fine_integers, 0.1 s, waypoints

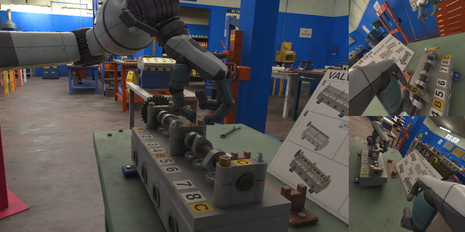R 667 -413 221, -1 0 -100, 70 72 -1, 10, tips 24 37 133, 26 80 135, 9 54 92. L 641 20 162, 0 0 -100, -76 64 0, 4, tips 23 -42 133, 26 -78 136, 9 -55 93. Base. Camera 417 -470 297, 32 92 -23, 95 -32 4
66718,-41346,22075,-11744,-29028,32,986,2392,3665,13297,2600,7976,13490,881,5406,9240,64071,2007,16229,-13227,28473,-13,416,2330,-4151,13313,2607,-7756,13630,872,-5459,9261,0,0,0

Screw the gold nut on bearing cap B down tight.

66650,-41451,22086,-11744,-29030,33,986,2392,3665,13297,2600,7976,13491,881,5406,9240,64140,-203,16211,-13216,28481,-8,230,2398,-4111,13248,2635,-7505,13531,872,-5459,9261,0,1,0
